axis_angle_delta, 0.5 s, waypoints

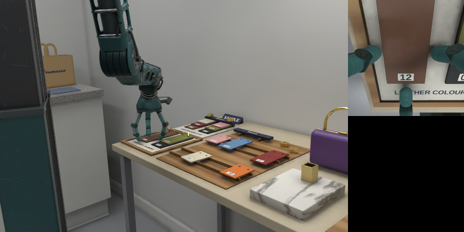R 241 357 821, -5 -2 -100, -14 -99 2, 68, tips 0 -43 153, 37 21 152, -36 21 152. Base. Camera 4 -830 1193, 26 93 -24, 96 -28 -4

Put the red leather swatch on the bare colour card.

position: 2.7 -4.1 5.3; rotation: 0.52 -0.85 0.00 8.6; gripper: 7.0; thumb: 0.0 0.0 0.0; index: 0.1 0.1 0.1; middle: -0.1 0.1 0.0
base: 0.0 0.0 0.0
